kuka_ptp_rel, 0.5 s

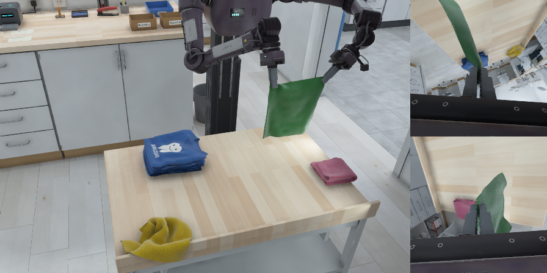R joints 41 7 -48 101 47 -113 -89, 558 -29 1083, 42 1 -91, -91 -1 -42, 4. L joints 77 61 -76 90 -58 30 16, 559 181 1081, 15 -74 -65, 91 -17 39, 5. Torso joints 803. Base. Camera 1703 -623 1713, -79 23 -56, 27 96 2

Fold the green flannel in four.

R: PTP_REL {A1 -0.84, A2 -0.40, A3 1.03, A4 0.32, A5 -2.30, A6 0.46, A7 1.33}
R: GRIP(0.0)
L: PTP_REL {A1 -0.04, A2 0.02, A3 -0.02, A4 0.01, A5 0.05, A6 -0.01, A7 -0.02}
L: GRIP(6.6)
